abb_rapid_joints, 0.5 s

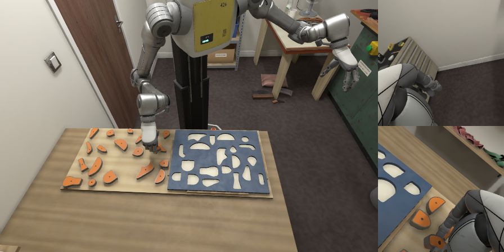R joints -28 18 8 134 4 -75 31, 328 -467 958, 0 0 -100, 86 -51 0, 6, tips 16 34 134, 17 66 135, 7 48 68, -11 47 60. L joints 23 54 -17 129 40 -91 46, 582 340 1162, 0 0 -100, -100 0 0, 104, tips 9 10 133, 25 -112 135, 6 -113 135, -11 -113 131. Torso joints 915. Base. Camera 892 -568 1737, -58 30 -75, 51 86 -6
T_ROB_R: MoveAbsJ [-28.2,18.0,8.0,134.5,4.1,-74.9,30.5], vmax, fine, tool0;
T_ROB_R: g_MoveTo 6.5;
T_ROB_R: Set_thumb [15.9,34.4,133.9];
T_ROB_R: Set_index [16.7,66.0,135.1];
T_ROB_R: Set_middle [7.3,48.2,68.0];
T_ROB_R: Set_ring [-10.9,46.6,60.3];
T_ROB_L: MoveAbsJ [22.8,53.8,-16.7,128.6,40.0,-91.0,45.5], vmax, fine, tool0;
T_ROB_L: g_MoveTo 103.7;
T_ROB_L: Set_thumb [8.8,9.9,133.1];
T_ROB_L: Set_index [24.9,-112.5,134.8];
T_ROB_L: Set_middle [6.5,-112.5,135.3];
T_ROB_L: Set_ring [-11.4,-113.3,131.3];
Set_torso [915.0];
Set_base [0.0,0.0,0.0];

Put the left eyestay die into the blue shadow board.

T_ROB_R: MoveAbsJ [-20.3,11.9,-2.0,131.6,-18.2,-89.2,51.8], vmax, fine, tool0;
T_ROB_R: g_MoveTo 0.0;
T_ROB_R: Set_thumb [15.8,42.6,132.0];
T_ROB_R: Set_index [17.7,58.1,132.8];
T_ROB_R: Set_middle [7.3,48.3,68.0];
T_ROB_R: Set_ring [-10.8,46.6,60.2];
T_ROB_L: MoveAbsJ [22.7,53.9,-16.7,128.6,40.0,-91.0,45.6], vmax, fine, tool0;
